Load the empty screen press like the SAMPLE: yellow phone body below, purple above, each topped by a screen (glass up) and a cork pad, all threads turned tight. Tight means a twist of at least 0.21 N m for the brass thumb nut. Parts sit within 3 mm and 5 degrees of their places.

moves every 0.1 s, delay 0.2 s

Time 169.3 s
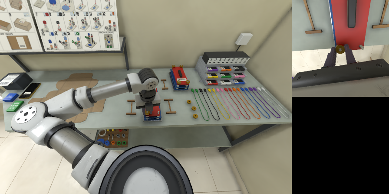C550 R502624326501600501600500498025e420576289 E500550

R500500500500553500500
R500500500500549500510
R500500500500531500500
R500500500500512500500
hold
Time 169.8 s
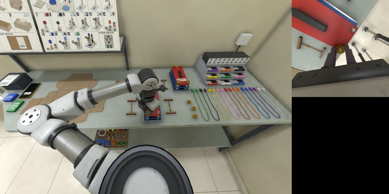C550 R502625326501600501559500419028e420579289 E500550

hold
hold
hold
R500500500500478500500
R500500500500457500500e500499500
R500500500500449500500
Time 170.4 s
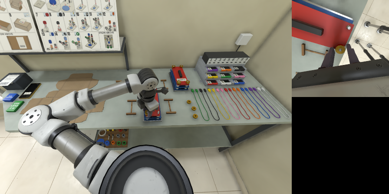C550 R502625326501600501565500424035e420579289 E500550

R500500500500448500500
R500499500500447500500
R500500500500447500500
R500500500500447500500
R500500500500448500500e499494499
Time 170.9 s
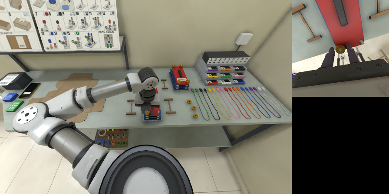C550 R502624326500600501599500511035e420575289 E500550

R500500500500448500500
R500500500500448500500
R500500500500447500500
R500500500500447500500
R500500500500448500500e500494499
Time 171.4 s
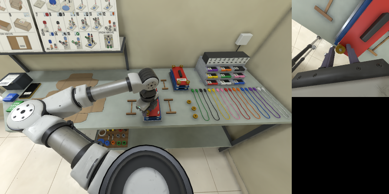C550 R502624326500600501546500589035e420571289 E500550

R500500500500448500500
R500500500500447500500
R500500500500447500500
R500500500500448500500
R500500500500448500500e499493498
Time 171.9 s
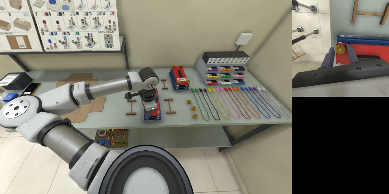C550 R502624326500600500452500587035e420565288 E500550

R500500500500448500500
R500500500500448500500
R500500500500447500500
R500500499500447500500
R500500499500448501500
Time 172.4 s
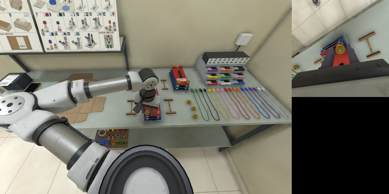C550 R502625326501600500400501509035e421561287 E500550

R500500500500451501500e501491499
R500500501500469500500
hold
hold
R500500499500500500480
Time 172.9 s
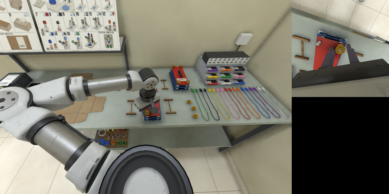C550 R502624326501600500416500445035e421556286 E500550

hold
R500500500
hold
hold
hold
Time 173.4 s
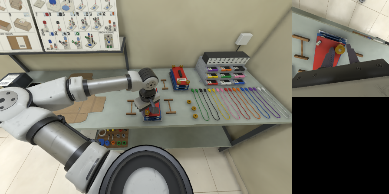C550 R502624326501600500416501445026e421557286 E500550

R499500500500504500500
R499500500500522500500
R499500500500541500500
R500500500500550500500
R500500500500552500500
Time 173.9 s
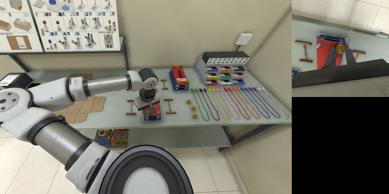C550 R502624326501600500404501473025e421558287 E500550

R500500500500552500500
R500500500500551500500
R500500500500551500500
R500500500500552500500e497514501
R500500500500552499500
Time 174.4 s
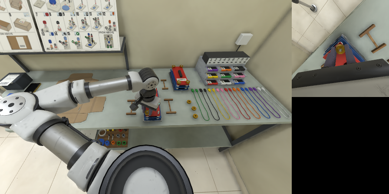C550 R502624326500600500423500564025e421564288 E500550

R500500500500552499500
R500500500500552500500
R500500500500552500500
R500500500500551500500
R500500500500551500500
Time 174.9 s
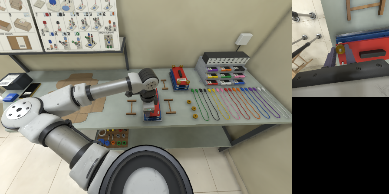C550 R502625326500600501509499600025e420569288 E500550

R500500500500552500500
R500500500500552500500e500510501
R500500500500552500500
R500500500500550500500
R500500500500540500500
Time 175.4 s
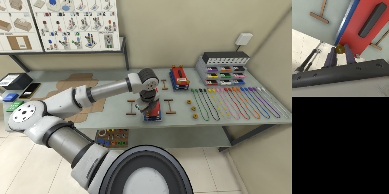C550 R502625326500600501587499549025e420574289 E500550

R500500500500529500500
R500500500500524500500
R500500500500522500500
R500500500500514500500
R500500499500506500500
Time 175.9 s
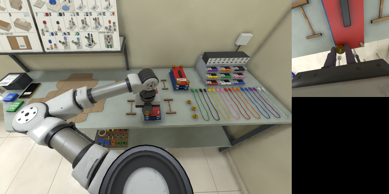C550 R502625326500600501600500495025e420576289 E500550

hold
hold
R500500500499501500510
R500500500499501500509
hold
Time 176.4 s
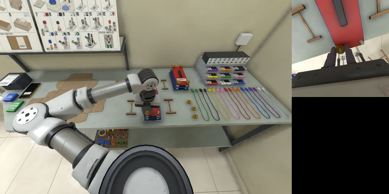C550 R502625326500600501600500490025e420576289 E500550

hold
hold
hold
R501493500500499500500
R502482501500498500500
R512480505500488500506
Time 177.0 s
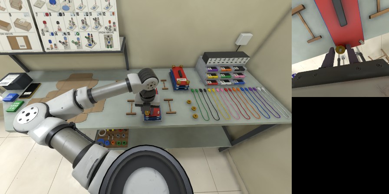C550 R502624326500600500599500490034e420575289 E500550

R530489514500472500500
R543501520500460500500e531488545
R548509522500455500500e539493548
R549512522500454500500
R549512523501454500500
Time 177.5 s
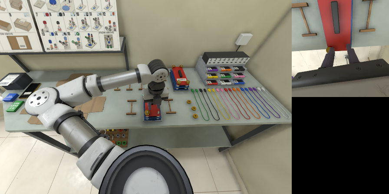C550 R516619333500600500594500534040e433568307 E500550

R549513523501454500500
R549513522501453500500
R550513523501453500500
R550513523501453500500
R549513522501454500500
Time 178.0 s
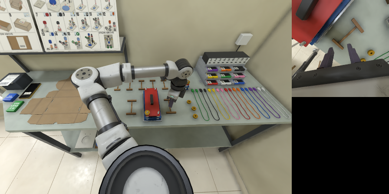C550 R543626345499600500535500594040e458566326 E500550

R547512522501456500500
R540511519501462500500
R530509515501470499500
R519505509501481499500
R508502504
